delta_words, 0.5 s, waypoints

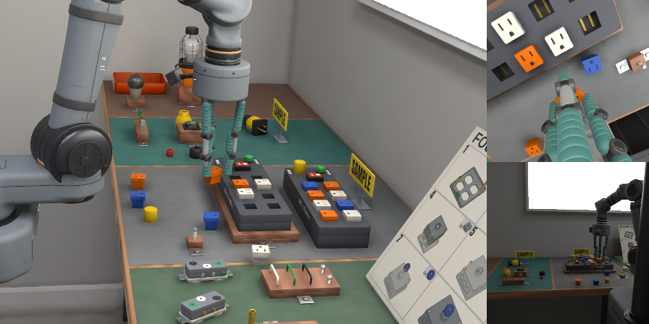R -17 501 1330, -1 100 0, 44 0 -90, 33. Base. Camera 1425, 3 34 94, 100 -7 0

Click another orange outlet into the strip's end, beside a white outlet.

R right 41 near 28 tipaway 1 ccw 26 close 12 B500500500
